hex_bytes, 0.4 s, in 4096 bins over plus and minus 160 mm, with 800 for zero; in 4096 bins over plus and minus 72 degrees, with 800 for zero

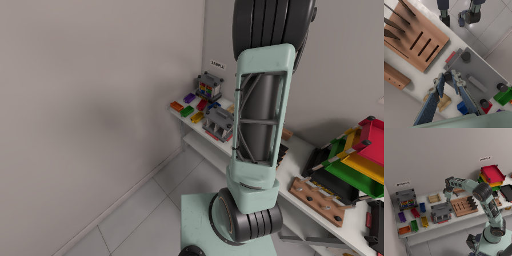R 254 513 496, 0 100 -1, -98 0 -19, 22. Base. Camera 647, 0 78 63, 100 0 0

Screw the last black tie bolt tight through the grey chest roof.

7F6813801801806DB8FFF800800800
